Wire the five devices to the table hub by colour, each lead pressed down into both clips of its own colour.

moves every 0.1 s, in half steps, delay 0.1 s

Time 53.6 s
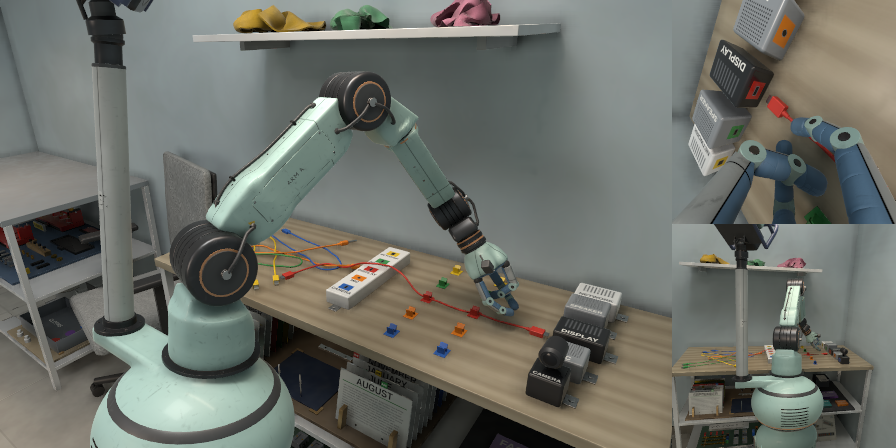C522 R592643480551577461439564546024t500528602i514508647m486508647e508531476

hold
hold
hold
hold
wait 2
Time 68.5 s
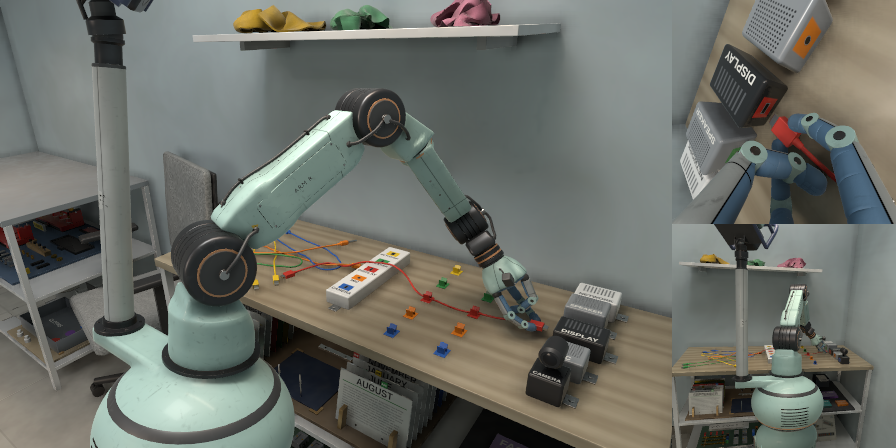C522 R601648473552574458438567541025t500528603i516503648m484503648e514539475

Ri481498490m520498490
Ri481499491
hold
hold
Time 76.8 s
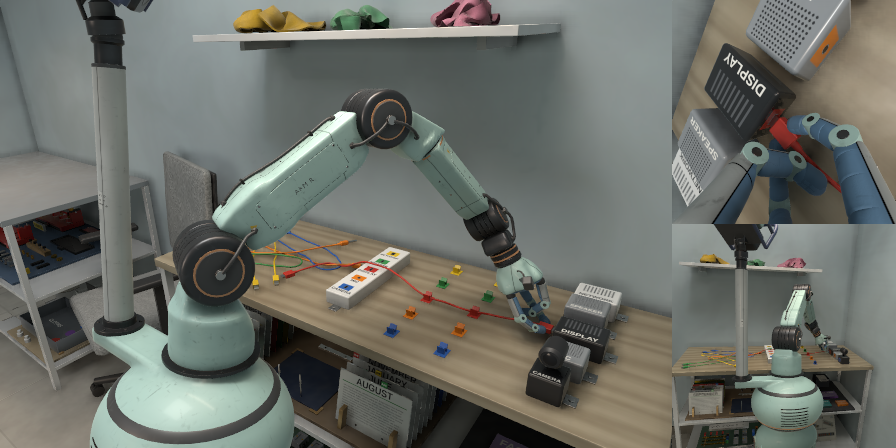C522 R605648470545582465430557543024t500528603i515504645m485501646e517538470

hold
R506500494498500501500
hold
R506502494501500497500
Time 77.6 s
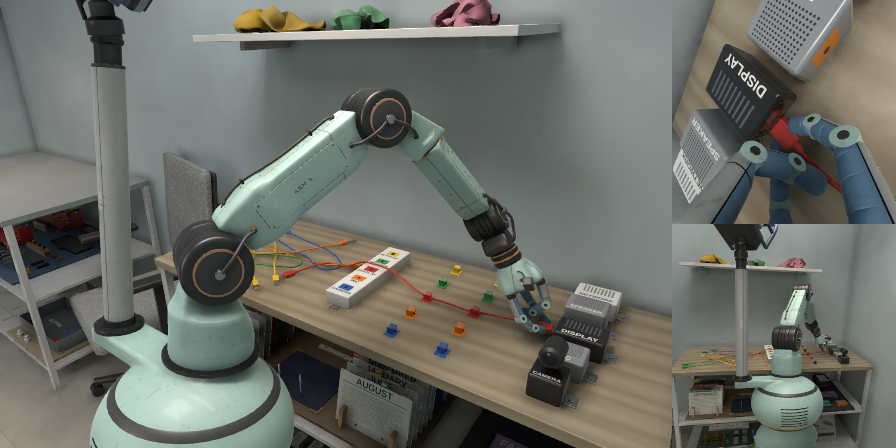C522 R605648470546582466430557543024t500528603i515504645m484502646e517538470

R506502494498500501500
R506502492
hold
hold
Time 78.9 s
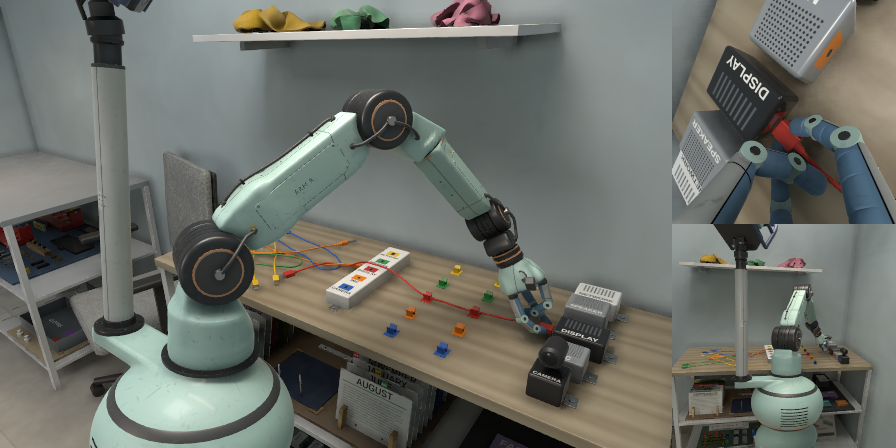C522 R606648469545582465430557542025t500528603i514507645m484503646e517539470

R511504488
R512504487
R514502486
R514502485
hold
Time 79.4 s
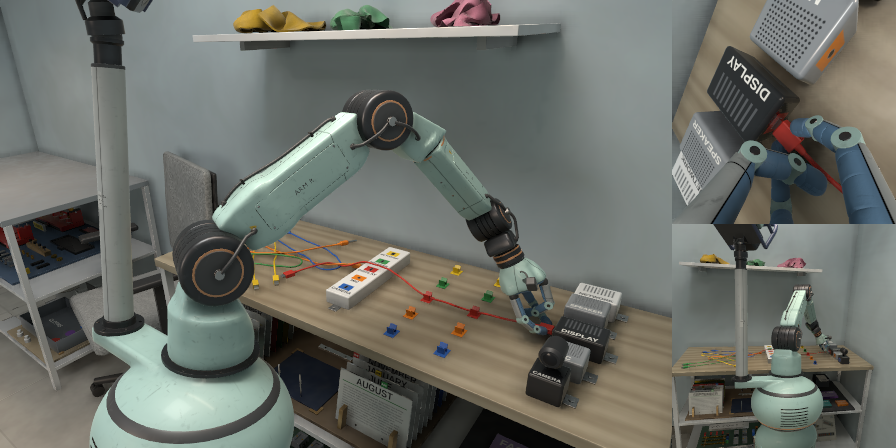C522 R606648469545582465429557542025t500528602i514508646m484504646e518539470

R514504485
hold
hold
hold
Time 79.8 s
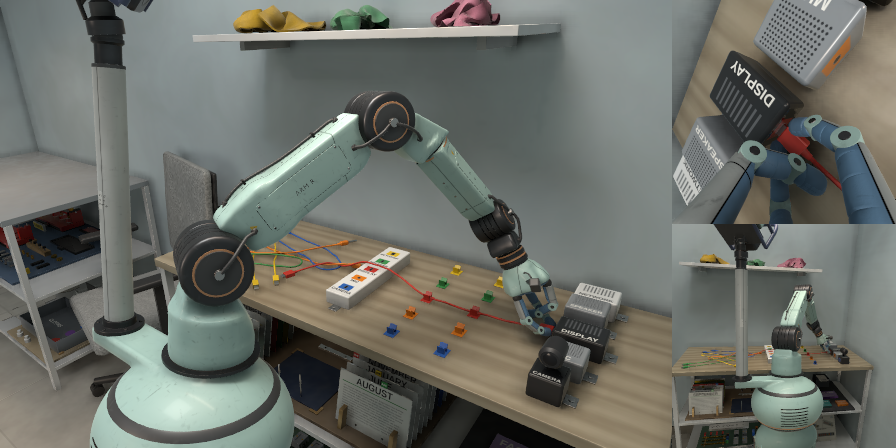C522 R607648468545582465430557542024t500528603i514506645m483503646e518539469

hold
R504500494
R502500495
hold
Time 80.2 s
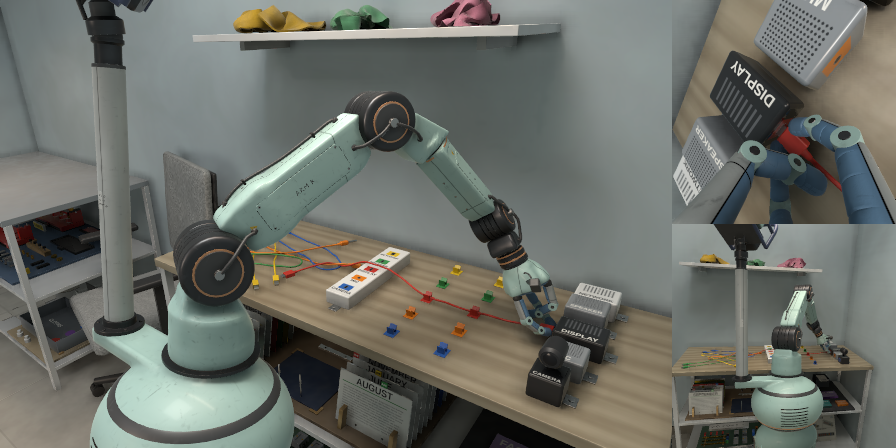C522 R607648468546582465430557542025t500528602i514506645m483503646e518539469

hold
hold
Ri498500498m503501498
Ri511507499m489507499
Ri510506498m490506498
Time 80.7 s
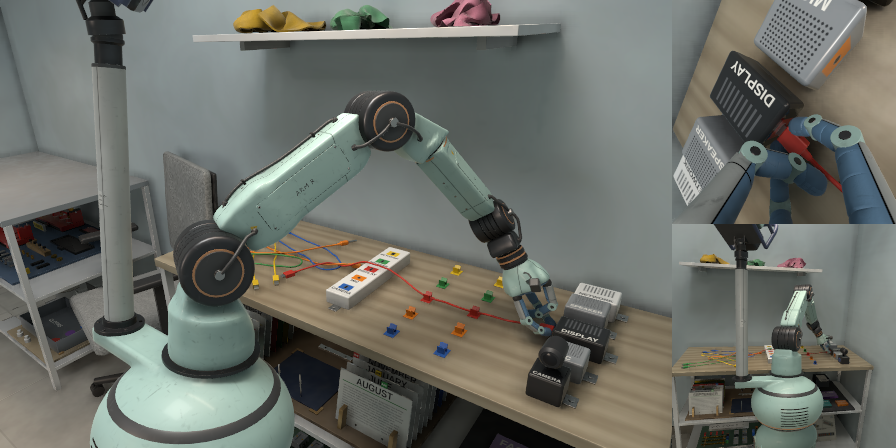C522 R607648468546582465430557542026t500528602i515506645m482503646e518539469

Ri511506498m489506498
Ri502502501m498503501
Ri497500503m504502502
Ri495499503m507501502
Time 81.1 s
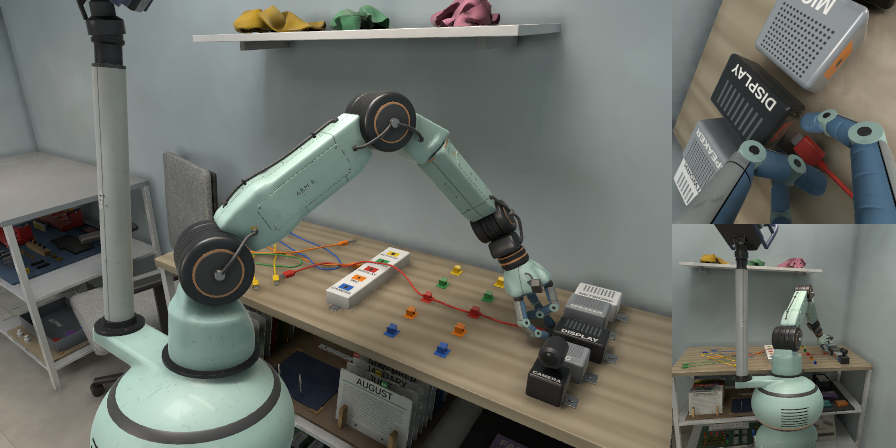C522 R608648467546582465430557542041t500528602i525512644m473510645e518539469

Rm506501501
hold
hold
R488488508498504494500
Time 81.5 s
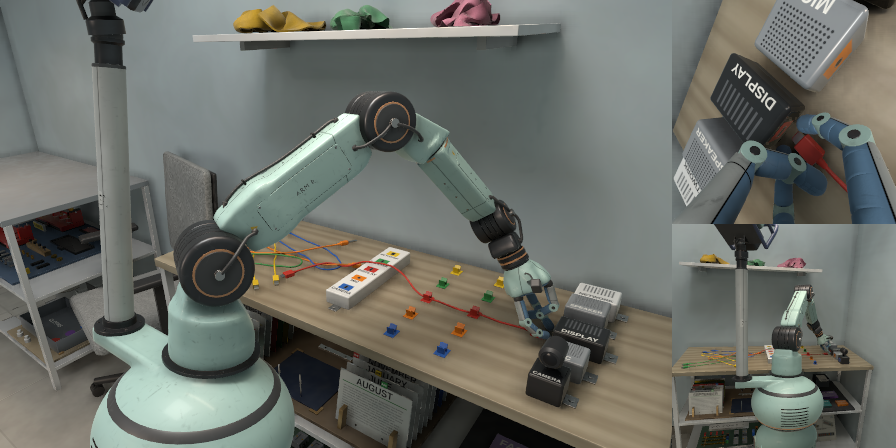C522 R608648467546582465430557542034t500528603i520511646m480511647e518539469

R477478519499506490500
R467480527501506491500
R460488531500504494500
R459492534500504494500
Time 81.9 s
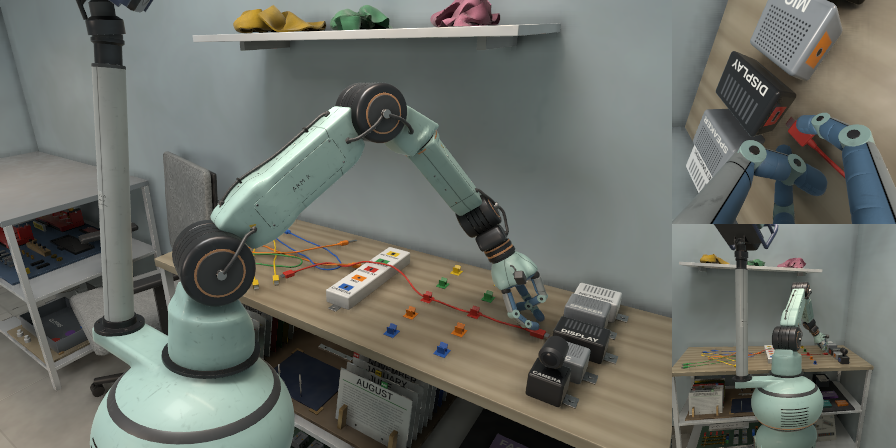C522 R602645471549579463435561545034t500528603i520511646m480511646e514536471

R457494534500504494500
R464494530
R470496523499502498500
R483498512
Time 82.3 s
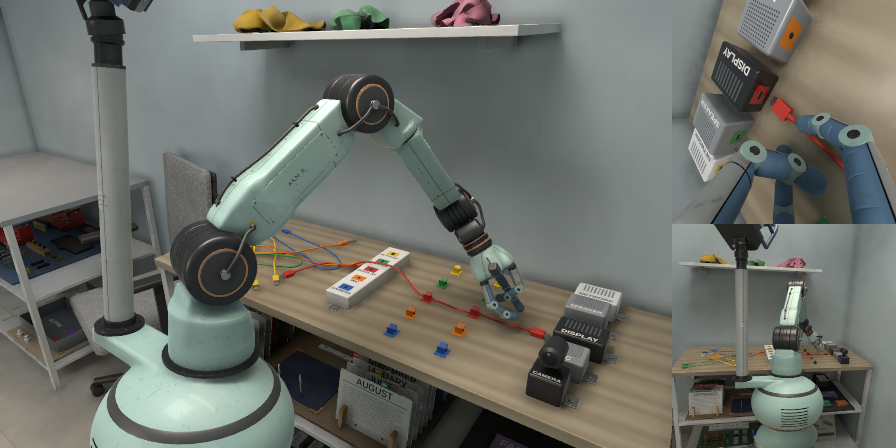C522 R594643478551577462438564546034t500528602i520511646m480511646e509532475

hold
hold
hold
R517506488
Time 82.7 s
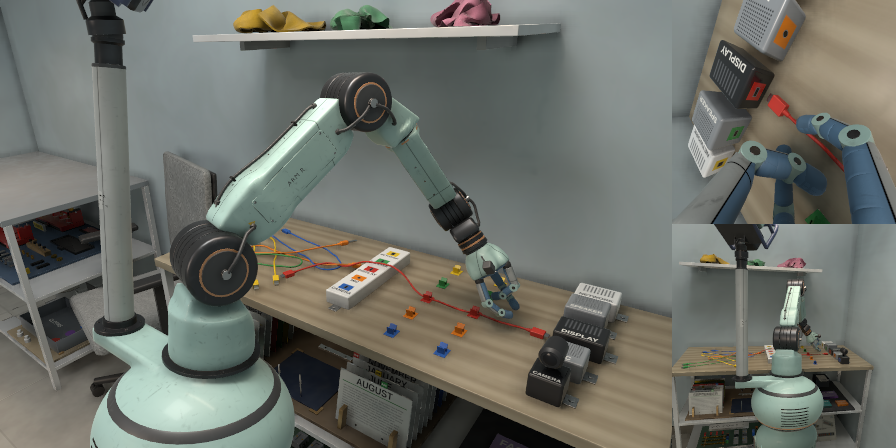C522 R592643479551577461439564546034t500528603i520511646m480511646e508532476

R532512476500502500500
R537516472
R533518473500502500500
R525520481499502498500
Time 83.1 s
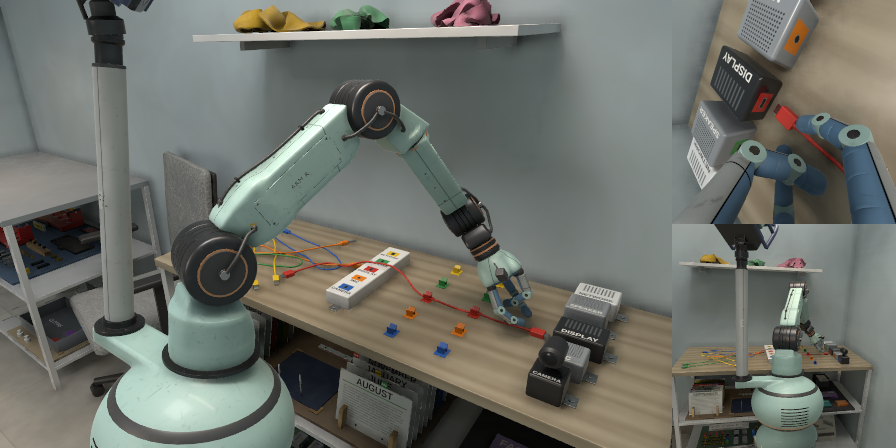C522 R599646474551577461439564547034t500528602i520511646m480511646e512535475

R516522486
R512522492
R509522495
R503514497
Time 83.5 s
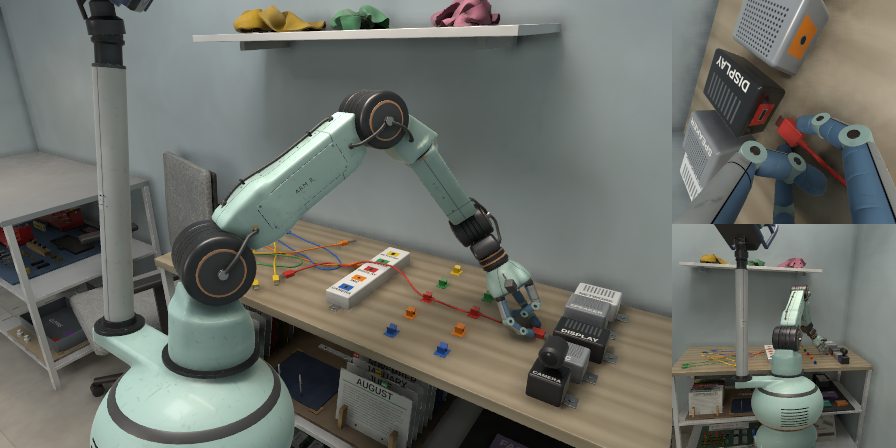C522 R602650472551576460440565547034t500528603i520511646m480511646e516539474

hold
Ri500501501
Rm501502501
Ri490496501m509497501
Ri488495500m513495499
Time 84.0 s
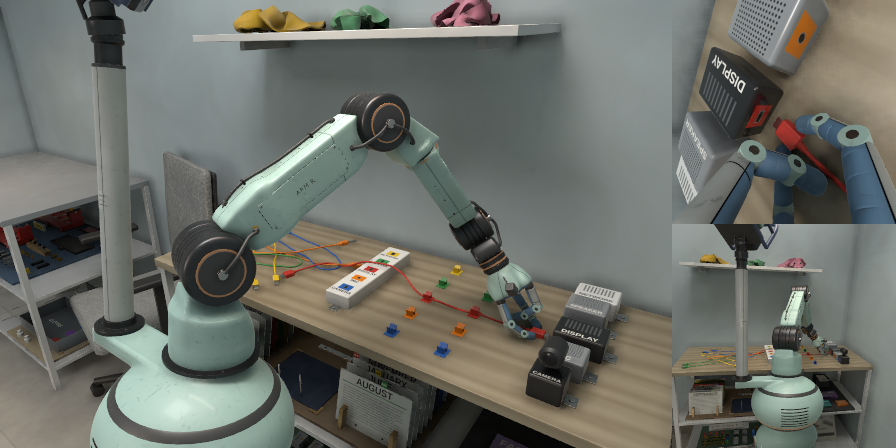C522 R602651471551576460440565547033t500528603i519511646m480510647e516540474

Ri488495501m513495500
R502502499i485495497m516495496
Ri484496495m517496495
Ri483498494
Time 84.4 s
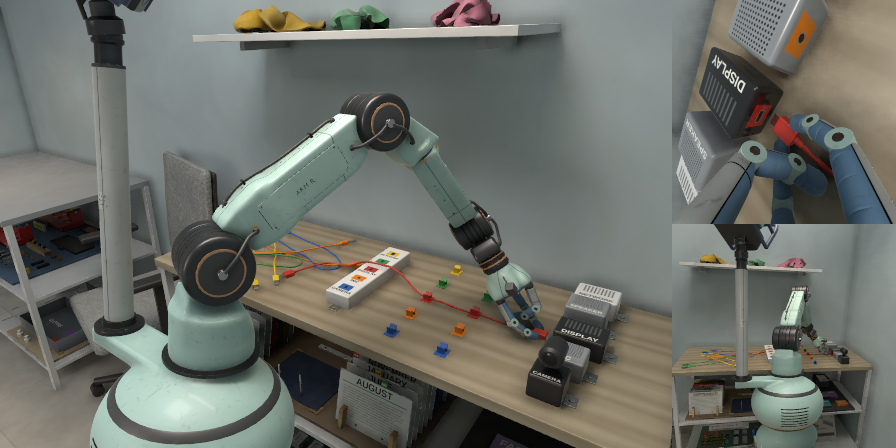C522 R602651471551576460440565547026t500528602i516506650m484506650e516540474

Rm516498494
hold
hold
hold
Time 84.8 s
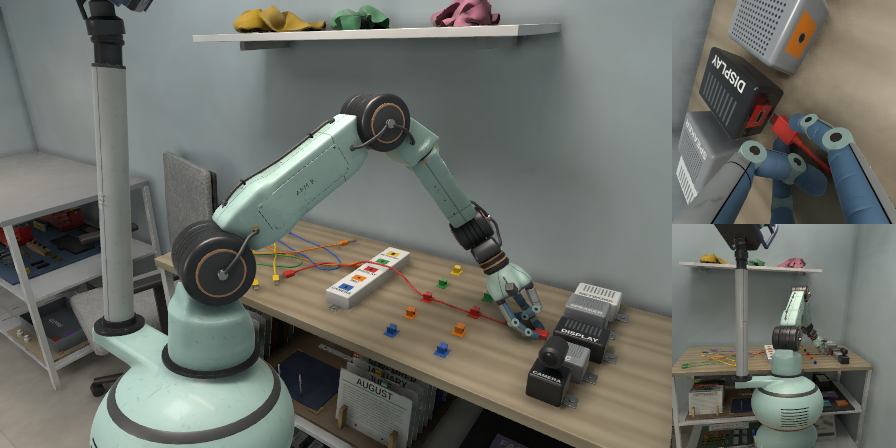C522 R602651471551576460440565547025t500528603i516505650m484505650e516540474

R500486500
R500472500
R502466499
R502466499
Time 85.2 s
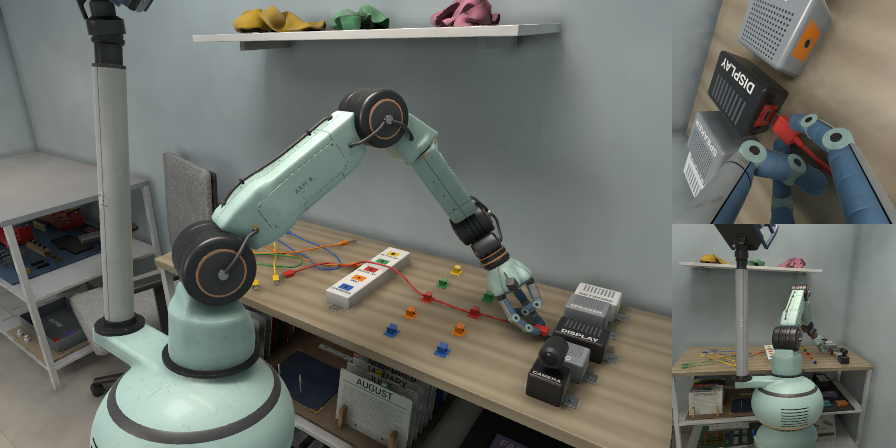C522 R602648471551576460440565547025t500528602i516505651m484506650e515539474

R500480500
hold
hold
Ri492500496m508499497
Ri485495492m516494491
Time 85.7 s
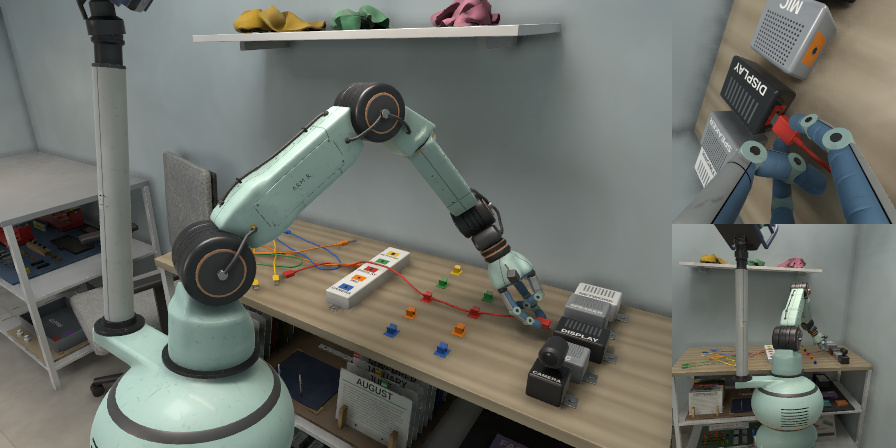C522 R602644471551576460440565547025t500528603i516505651m484506650e514536473

hold
Ri485496493m515496492
Ri485499494m514499494
hold
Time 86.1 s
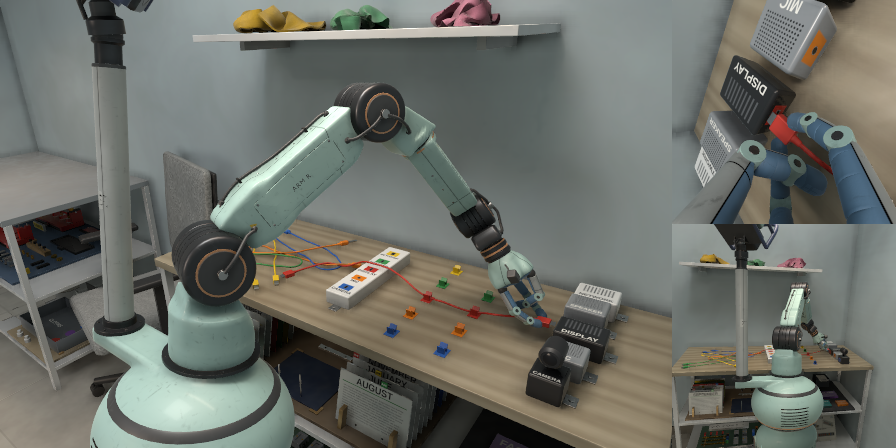C522 R602644471551576460440565547024t500528603i517503649m485502648e514536473

hold
hold
hold
Ri482496491m518496490
hold
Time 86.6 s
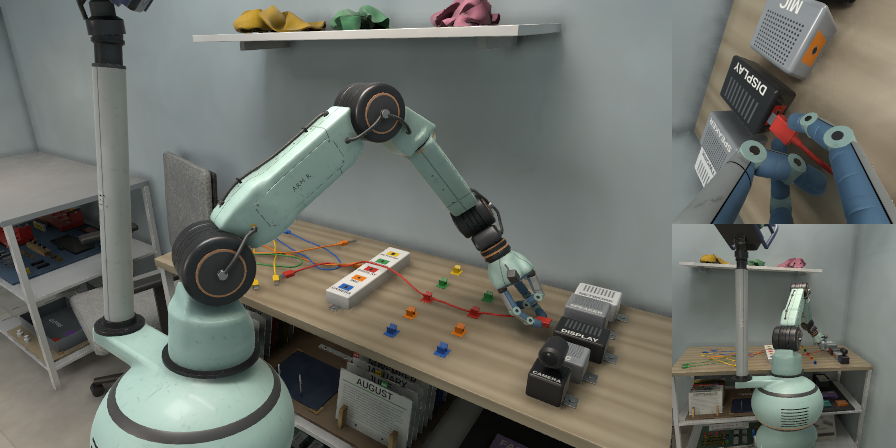C522 R602644471551576460440565547025t500528602i517503649m485503648e514536473

hold
hold
Ri482498492m517498492
hold
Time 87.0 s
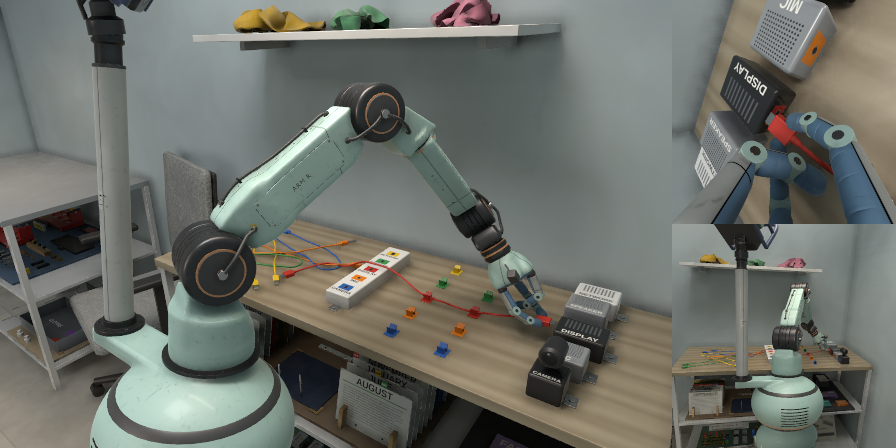C522 R602644471551576460440565547024t500528603i517502648m485501647e514536473

hold
hold
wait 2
Ri489501497m512500496
Ri480496490m520496489
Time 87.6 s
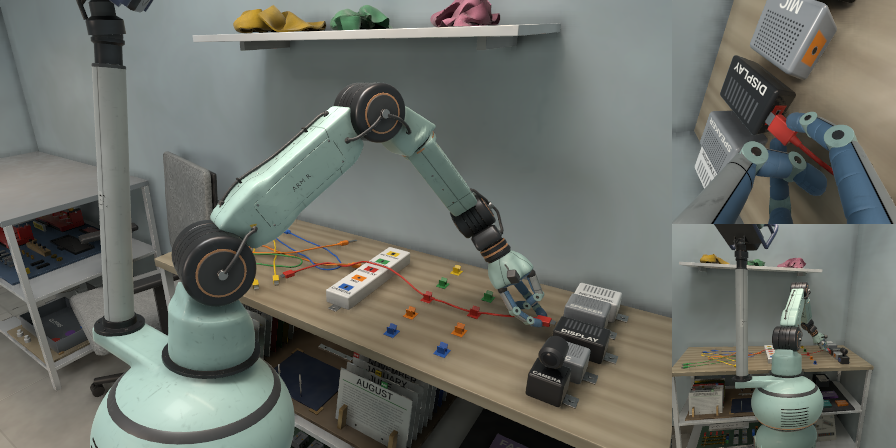C522 R602644471551576460440565547024t500528603i517502648m485501647e514536473

hold
hold
Ri480497490m519498490
hold
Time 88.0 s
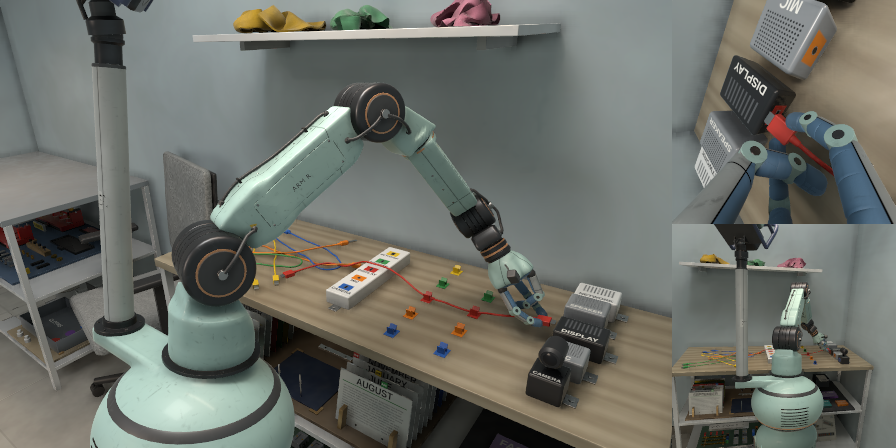C522 R602644471551576460440565547024t500528602i517501648m486500646e514536473

hold
hold
hold
Ri480497489m520497488
Ri479497489m521496488
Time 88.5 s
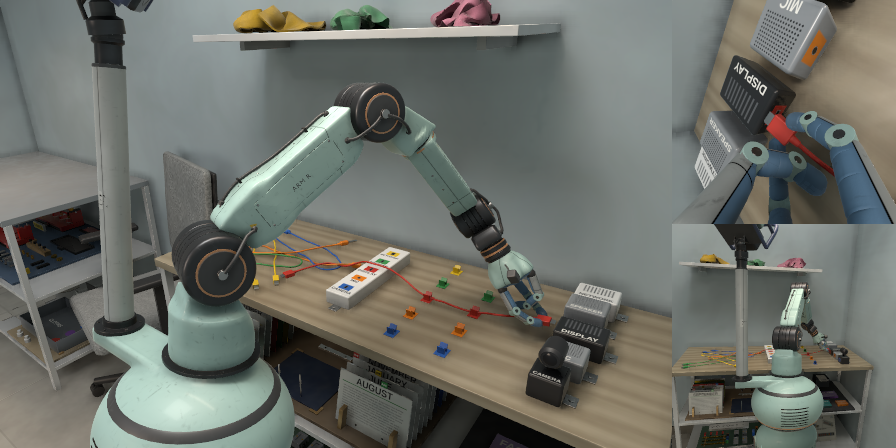C522 R602644471551576460440565547024t500528602i517501647m486500645e514536473

hold
Rm520498489
hold
Ri479496490
Rm520499490
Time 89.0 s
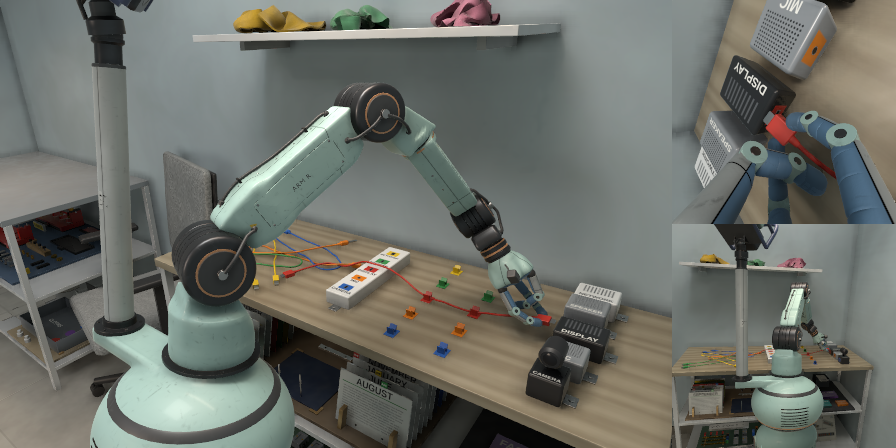C522 R602644471551576460440565547024t500528603i517501647m486498644e514536473

hold
hold
Rt500500499i479497490m521497487
Ri477496488m522497487
